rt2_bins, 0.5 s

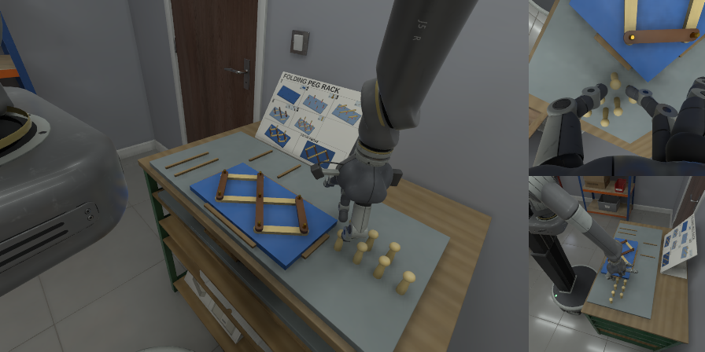R 519 -230 102, 6 3 -100, 85 52 7, 31, tips 0 -28 176, 30 124 158, 0 25 178, -30 124 157. Base. Camera 67 -306 493, 69 46 -56, 59 -80 6

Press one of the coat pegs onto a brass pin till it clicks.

0 128 128 108 128 128 128 207 128 130 128 128 128 128 128 126 128 128 128 128 128 128 128
